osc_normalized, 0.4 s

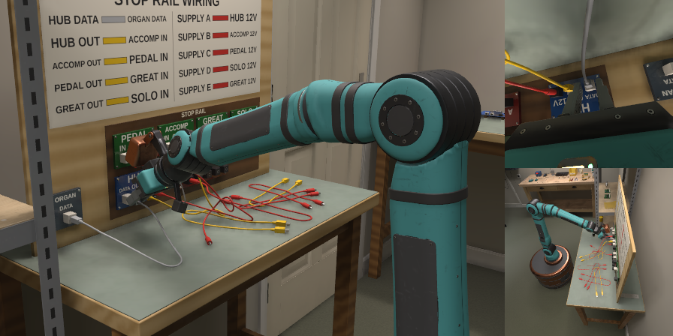R 801 -186 940, 78 -9 -62, 12 99 0, 26. Base. Camera -80 788 1374, 49 -83 -27, -86 -51 1

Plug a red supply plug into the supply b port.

[-0.205, -0.007, 0.063, 0.000, 0.000, 0.000, 0.53, 0.000, 0.000, 0.000]
